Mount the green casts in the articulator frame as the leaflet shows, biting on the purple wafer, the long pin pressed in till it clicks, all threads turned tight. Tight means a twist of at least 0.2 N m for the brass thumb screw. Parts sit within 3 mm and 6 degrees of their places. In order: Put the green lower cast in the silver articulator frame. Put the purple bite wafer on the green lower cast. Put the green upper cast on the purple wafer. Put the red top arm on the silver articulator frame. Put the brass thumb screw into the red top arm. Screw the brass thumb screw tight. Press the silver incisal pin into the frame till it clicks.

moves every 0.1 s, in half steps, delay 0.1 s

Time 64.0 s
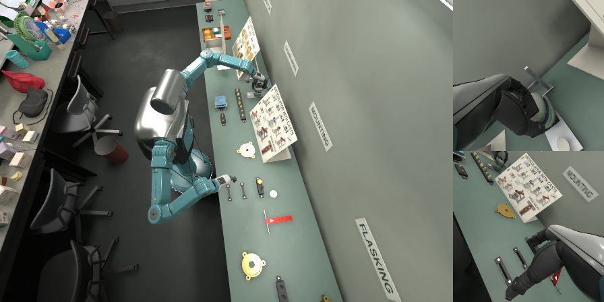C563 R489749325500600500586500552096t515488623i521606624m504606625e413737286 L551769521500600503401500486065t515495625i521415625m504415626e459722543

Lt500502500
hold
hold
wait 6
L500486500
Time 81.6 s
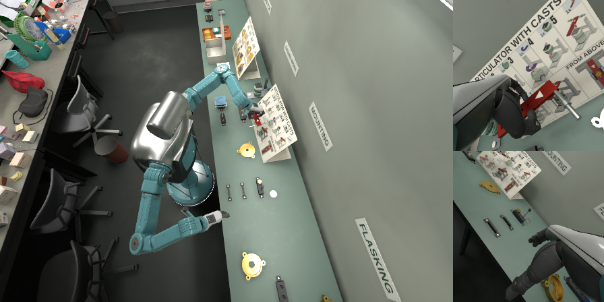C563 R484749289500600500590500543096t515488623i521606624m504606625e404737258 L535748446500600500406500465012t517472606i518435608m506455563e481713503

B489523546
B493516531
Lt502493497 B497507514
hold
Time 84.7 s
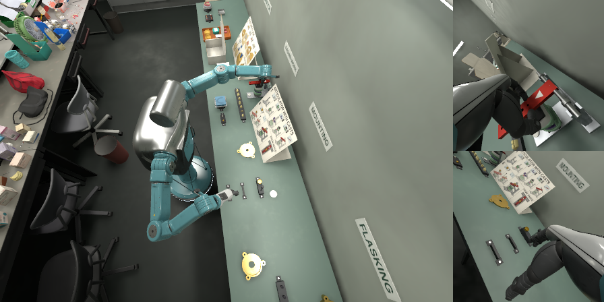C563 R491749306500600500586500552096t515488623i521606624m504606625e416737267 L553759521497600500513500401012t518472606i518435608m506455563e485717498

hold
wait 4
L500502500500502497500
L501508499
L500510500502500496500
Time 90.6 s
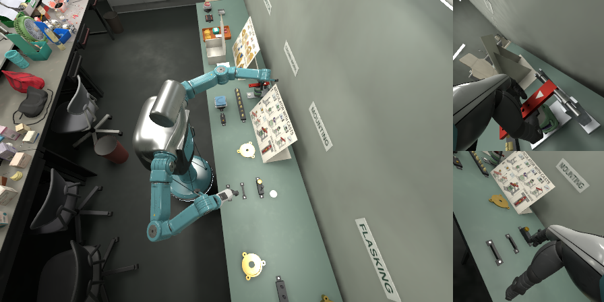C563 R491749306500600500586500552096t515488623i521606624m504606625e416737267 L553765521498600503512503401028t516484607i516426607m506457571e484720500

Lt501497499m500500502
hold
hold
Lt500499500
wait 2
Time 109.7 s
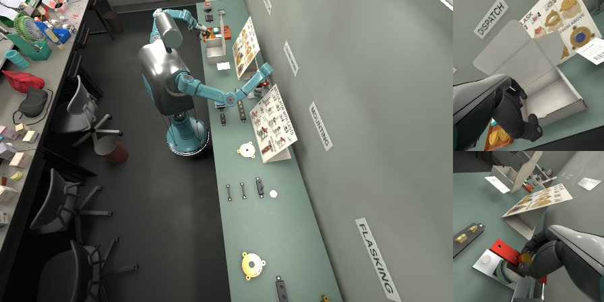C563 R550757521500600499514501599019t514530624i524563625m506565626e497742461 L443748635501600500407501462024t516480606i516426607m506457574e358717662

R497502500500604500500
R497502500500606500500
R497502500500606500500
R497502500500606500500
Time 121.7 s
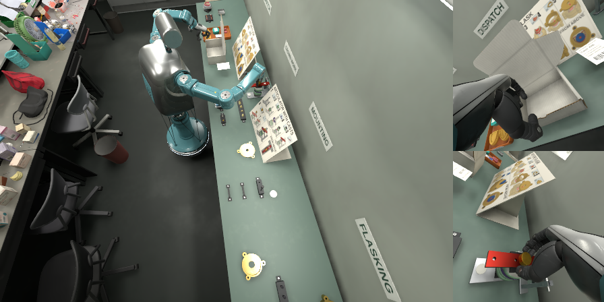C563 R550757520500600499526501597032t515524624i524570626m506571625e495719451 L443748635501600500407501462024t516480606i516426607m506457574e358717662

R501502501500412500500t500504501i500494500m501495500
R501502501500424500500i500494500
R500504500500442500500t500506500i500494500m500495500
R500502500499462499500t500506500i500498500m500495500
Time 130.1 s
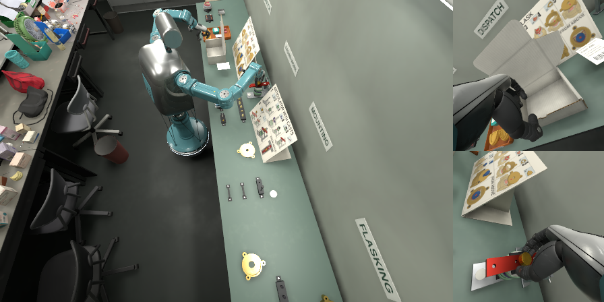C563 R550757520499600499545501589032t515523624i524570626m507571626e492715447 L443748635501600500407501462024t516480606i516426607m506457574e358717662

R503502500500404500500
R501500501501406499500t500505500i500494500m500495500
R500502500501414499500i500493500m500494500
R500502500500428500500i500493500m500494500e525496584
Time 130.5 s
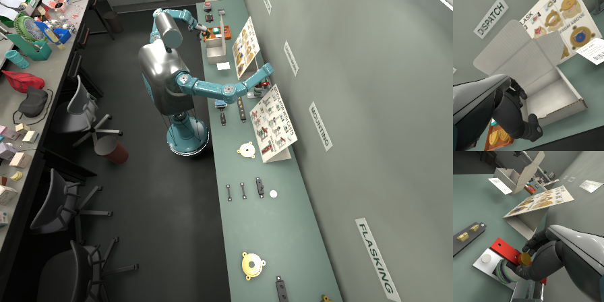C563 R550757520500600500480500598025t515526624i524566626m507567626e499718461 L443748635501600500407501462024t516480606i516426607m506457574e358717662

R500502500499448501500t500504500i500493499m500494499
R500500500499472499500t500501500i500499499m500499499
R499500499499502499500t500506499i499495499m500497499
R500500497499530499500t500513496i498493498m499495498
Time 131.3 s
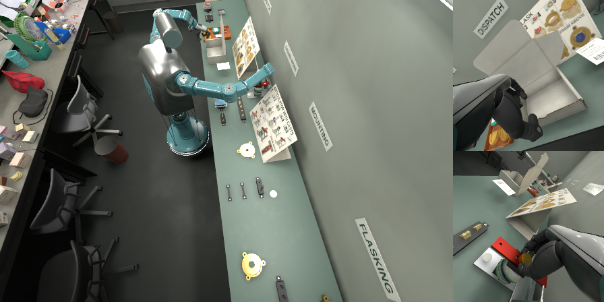C563 R550757521500600499507501600019t514530624i524563626m506564625e496716454 L443748635501600500407501462024t516480606i516426607m506457574e358717662

R499500499501596499500
R499500499501594499500
R499500499501594499500e485484476
R499502499501596501500
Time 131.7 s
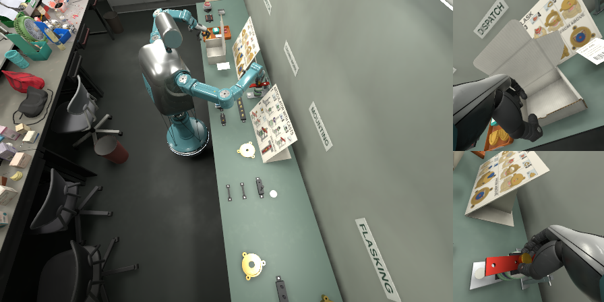C563 R550757521500600499569501573019t515530624i524563626m507564625e491714445 L443748635501600500407501462024t516480606i516426607m506457574e358717662

R499502499500598500500
R497502500500598500500
R497500500500600500500
R497502500500600500500e524474563
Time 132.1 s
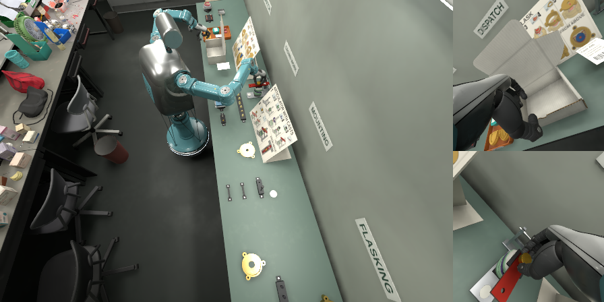C563 R550757521498600500600502501019t515530624i524563626m507564625e494711452 L443748635501600500407501462024t516480606i516426607m506457574e358717662

R497502500499600499500
R497500500499598499500t502512497i499492498m499493498
R497500500499588499500t500504499i500498499m500498499
R497500500499574499500t500499500i500501500m500501500
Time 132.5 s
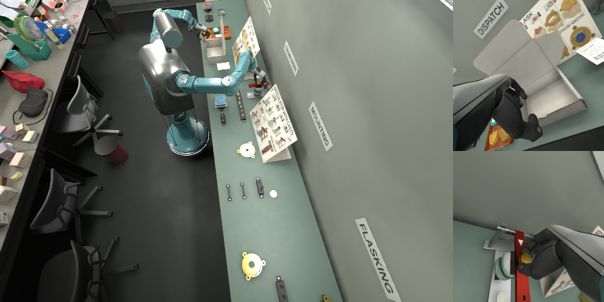C563 R550757521500600501579501439020t515529624i525564626m506565626e499708467 L443748635501600500407501462024t516480606i516426607m506457574e358717662

R497500500499558501500t500499500i499501500m500501500
R499500501499538501500t500498500i499502500m500502500
R499500501500504500500t500498500i499502500m500502500e500496506
R499498499500474500500t500494500i499507499m500506499e496492479
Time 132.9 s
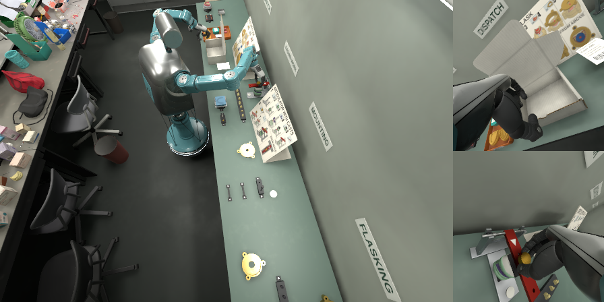C563 R550757521499600500565501424025t515527624i524567626m507567626e501708475 L443748635501600500407501462024t516480606i516426607m506457574e358717662

R499498499500450500500t500496500
R500500500500432500500m500503500
R501500499501416499500i500501500
R500500497501408499500i500499500m500499500e478510419
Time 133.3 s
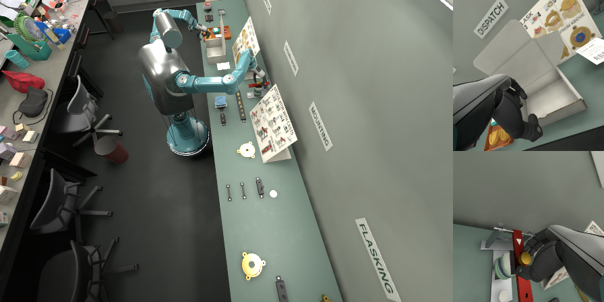C563 R550757521499600500596501471033t515524624i523572625m507572625e498709462 L443748635501600500407501462024t516480606i516426607m506457574e358717662

R499498499500404500500m500499500
R500498500501402501500
R501500499501402501500i500499500
R501500499503402500500
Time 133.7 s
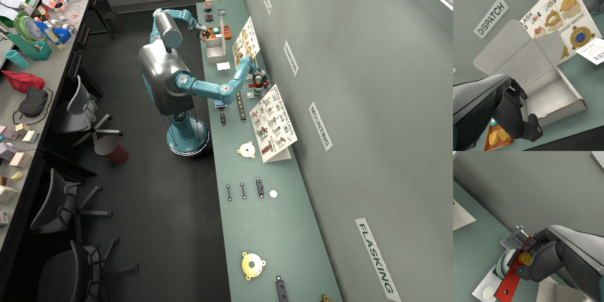C563 R549757521499600499594501533033t515523624i523571625m507571625e493712448 L443748635501600500407501462024t516480606i516426607m506457574e358717662

R501500499503404500500e488508476
R501500499503406500500
R501498499503408500500
R503502500500406500500
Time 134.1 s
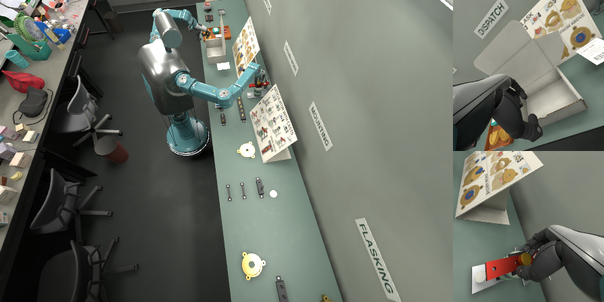C563 R549757520499600500551501586032t515523624i523570625m507571625e492715446 L443748635501600500407501462024t516480606i516426607m506457574e358717662

R503500500500404500500
R501500501500404500500t500502500i500498500m500498500
R500500500500412500500t500505500i500495500m500495500
R500502500500422500500i500495500
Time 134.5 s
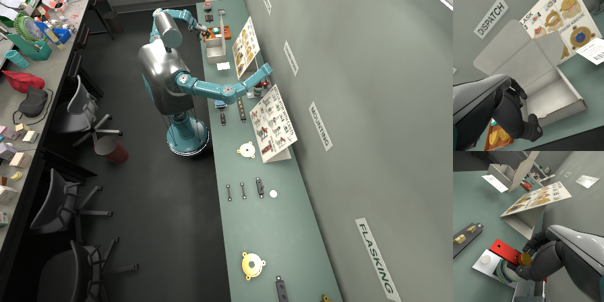C563 R550757520500600500486500599029t515525624i523569626m507569625e498717459 L443748635501600500407501462024t516480606i516426607m506457574e358717662

R500502500500438500500t500504500i500495500m500495500
R501502501499456499500t500504500i500495500m500499500
R500502500499476499500t500501500i500494500m500501500
Rt500502499i500498499m500498499
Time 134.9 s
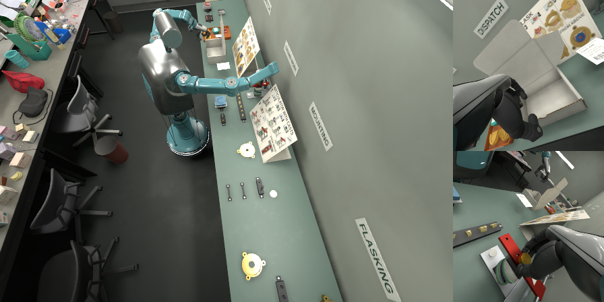C563 R550757521500600500453500588022t515528625i524564626m507567625e501717472 L443748635501600500407501462024t516480606i516426607m506457574e358717662

Rt500509497i499496498m500495498
Rt501513497i499495498m500493498
R500500500500502500500t501512497i499494498
R500498500500514500500t501512497e499494479
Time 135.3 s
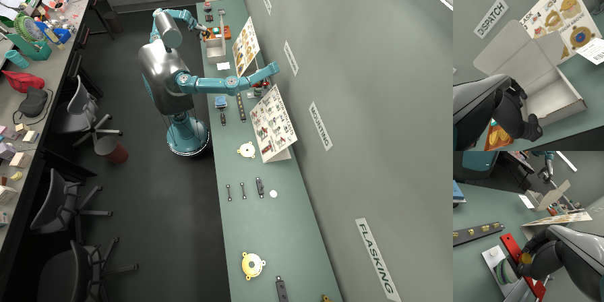C563 R550757520500600500453500588020t515530624i524564625m507565625e501717472 L443748635501600500407501462024t516480606i516426607m506457574e358717662

R501498501500528500500i499493498m499493498
R500500500500548500500t501512497
R500500500500564500500t501513496
R499500499500580500500t502514496i499493498
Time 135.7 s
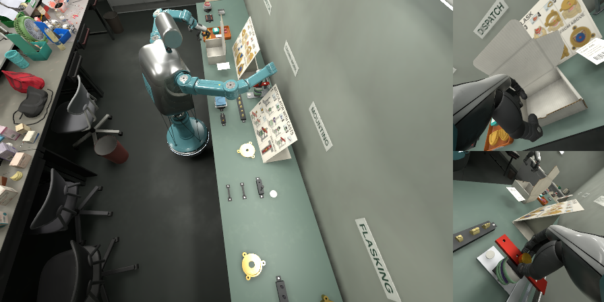C563 R550757521500600499484501599019t515530624i524563625m506565625e498717460 L443748635501600500407501462024t516480606i516426607m506457574e358717662

R499500499500592500500t502516495i499492498m500492497e466490419
R499500499500596500500t502517495
R500500500503596500500
R499500499501594499500t502516495
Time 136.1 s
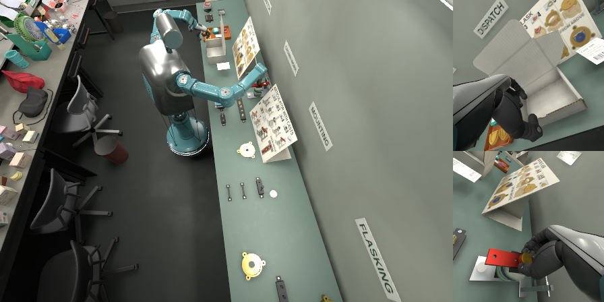C563 R550757521499600499558501582019t515530624i524563625m506565625e492715446 L443748635501600500407501462024t516480606i516426607m506457574e358718662

R499500499500594500500
R500500500500594500500e504480513
R500500500500596500500
R500500500499598499500
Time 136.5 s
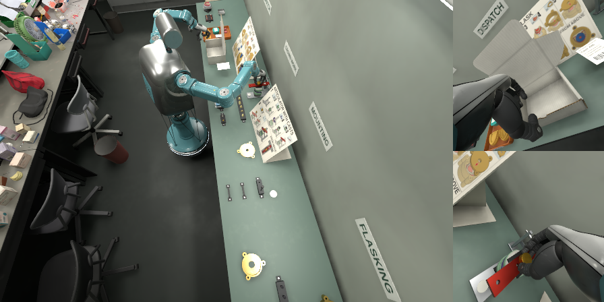C563 R550757521499600501594501535019t515531624i524563625m506565625e492711447 L443748635501600500407501462024t516480606i516426607m506457574e358717662

R500500500497600500500
R500500500497600500500e527476574
R500500500497600500500t502514496
R500500500497592500500t501506499i499496499m500496499
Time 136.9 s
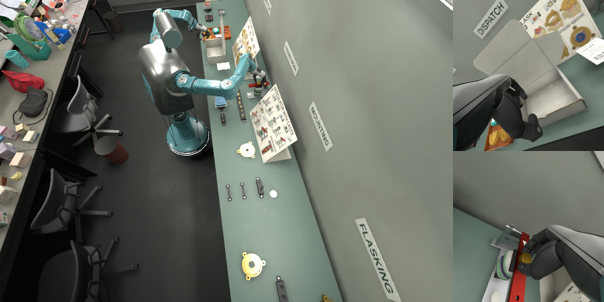C563 R550757521500600501590501455019t515530624i524563625m507565625e498707462 L443748635501600500407501462024t516480606i516426607m506457574e358717662

R499500499499582501500t499500500i500501500m500501500
R499500499499564501500t500499500e509492558
R497500500497546500500t500499500i500502500m500502500
R499498501499518499500t500498500i500502500m500502500
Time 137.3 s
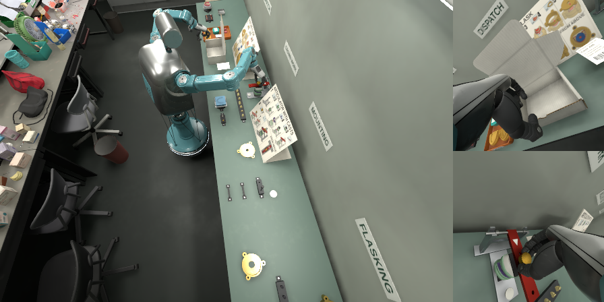C563 R550757521500600501565501424023t514529624i525566626m507567626e500706475 L443748635501600500407501462024t516480606i516426607m506457574e358717662

R500498500500486500500t500496500i500503500m500504500
R499498499500458500500t500495500i499505500m500504500
R499498499500440500500m500502500
R501500499500422500500i499502500
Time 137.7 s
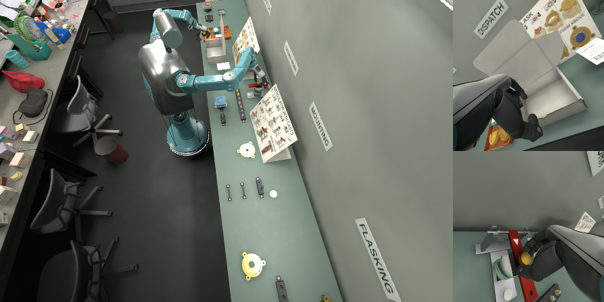C563 R550757521500600501582501443032t514524624i524571626m507571626e499707468 L443748635501600500407501462024t516480606i516426607m506457574e358717662

R501500499500410500500t501499500e480510422
R499498499500404500500
R499498499500402500500
R500500497501402501500
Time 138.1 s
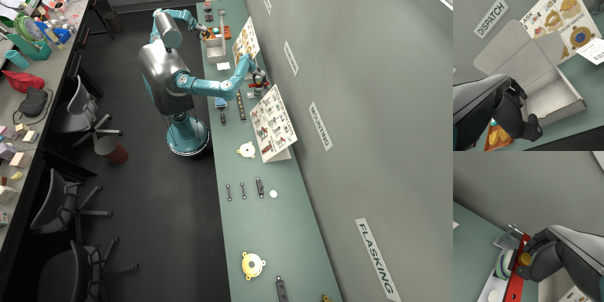C563 R550757521500600499600501508032t515524624i523571626m507571626e494710452 L443748635501600500407501462024t516480606i516426607m506457574e358717662

R501502499501402501500e478518451
R501500499503404500500
R501498499503406500500
R503500497501408501500
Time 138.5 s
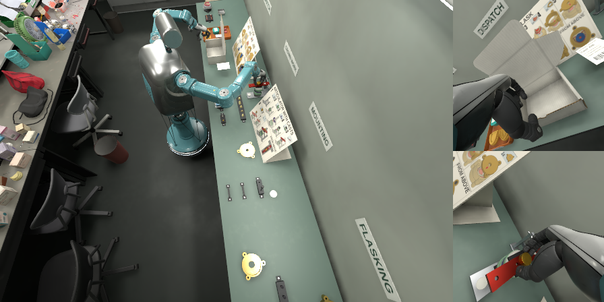C563 R549757521499600499570501571032t515524624i523571626m507571626e491714445 L443748635501600500407501462024t516480606i516426607m506457574e358717662

R504500499500406500500
R503500500500404500500e522502543
R501500501500404500500
R500500503501408499500t500504501i500494500m500494500
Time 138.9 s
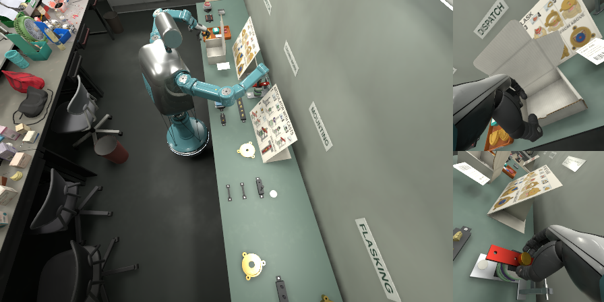C563 R550757520500600499509501600032t515524624i523571626m507571626e496715453 L443748635501600500407501462024t516480606i516426607m506457574e358717662

R499504501501416499500
R500502500500432500500t500505500i500493500m500494500
R500502500499450501500t500506500i500493500m500494500
Rt500506499i500498499m500499499
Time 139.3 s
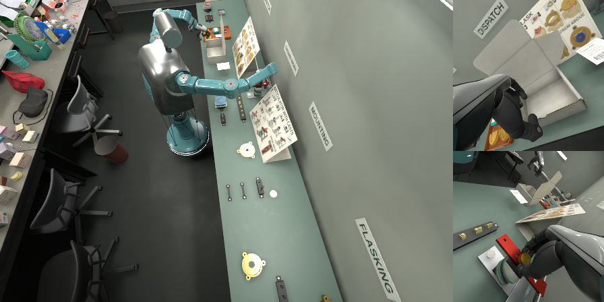C563 R550757521500600500459500591022t516527625i524564626m507565626e501716470 L443748635501600500407501462024t516480606i516426607m506457574e358717662

R500500500499508499500i500497499m500498499
R500500497499536499500t500513496i499495497m500495497
R500500497500558500500t501518494i499490497m499491497e483494425
R500500500500576500500t502518494m499490496
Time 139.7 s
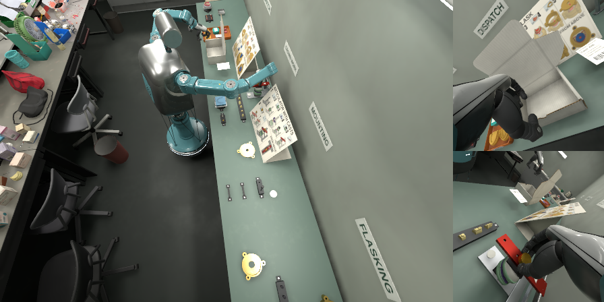C563 R550757521500600499479501598020t514530624i524563625m507565625e499716462 L443748635501600500407501462024t516480606i516426607m506457574e358717662

R500500500500590500500t503518494i498490497
R499500499500596500500
R499500499501596499500
R500500500501594499500e477484461
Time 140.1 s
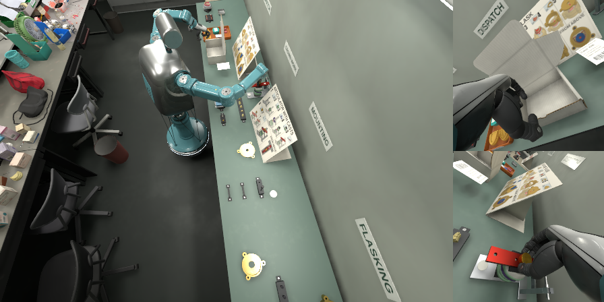C563 R550757521499600499544501590019t514530624i524563625m506564625e492715447 L443748635501600500407501462024t516480606i516426607m506457574e358717662

R500500500501594499500
R499500499500594500500
R499500499500596500500
R499500501500598500500
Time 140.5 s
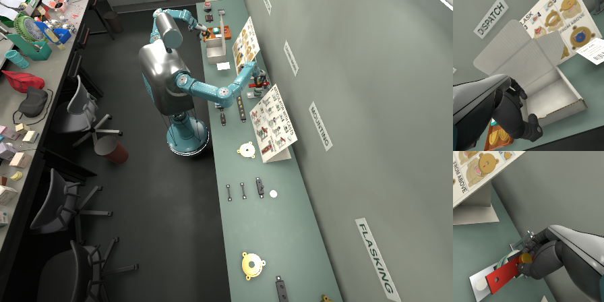C563 R550758521499600500591501541019t515530624i524563625m506565625e492711447 L443748635501600500407501462024t516480606i516426607m506457574e358717662

R499500501500600500500e524474557
R499500501499600499500
R500500500499600499500
R500500500497596500500t502510497i499494498m500494498
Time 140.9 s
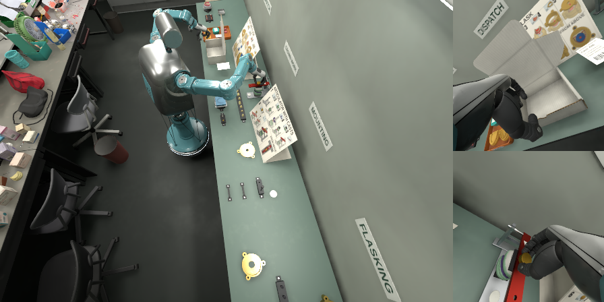C563 R550758521500600501595501470019t515530624i524563625m506564625e497707460 L443748635501600500407501462024t516480606i516426607m506457574e358717662

R497500500499586501500t500502500i500499500m500499500e518490580
R497500500500570500500t500499500i500501500m500501500
R499500501499552499500t500499500i500501500m500502500
R499500501497530500500t500498500i500502500m500502500
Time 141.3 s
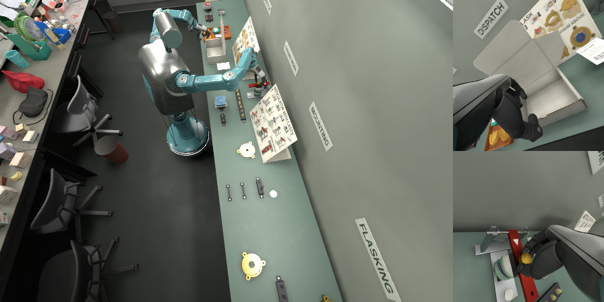C563 R550757521500600501567501426023t515528624i524565626m506566626e500706474 L443748635501600500407501462024t516480606i516426607m506457574e358717662

R499498501499498501500t500498500i500502500m500502500
R499498499500468500500t500495500i499505500m500504500
R500498497500446500500i499505500e491494450
R501498499500430500500i500503500
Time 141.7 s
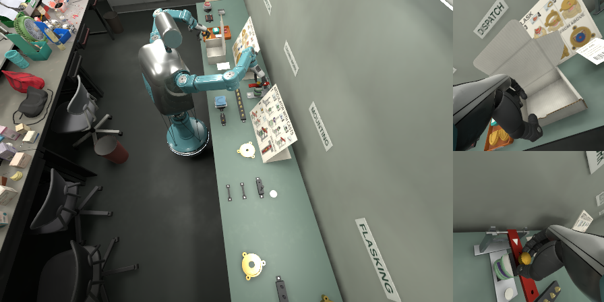C563 R550757521500600500579500439031t515524624i523570626m506570626e499706470 L443748635501600500407501462024t516480606i516426607m506457574e358717662

R500498500500414500500
R499500499500406500500
R499500499501404501500e475514422
R500500500501402501500
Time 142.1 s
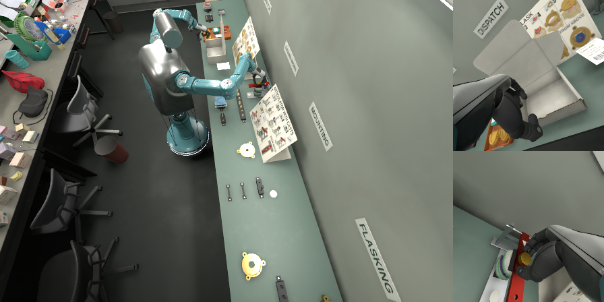C563 R550757521499600499600501500033t515523624i524571626m506571626e495708454 L443748635501600500407501462024t516480606i516426607m506457574e358717662

R501500499503402500500
R502500496503402500500
R501500499501404501500
R503498500500406500500
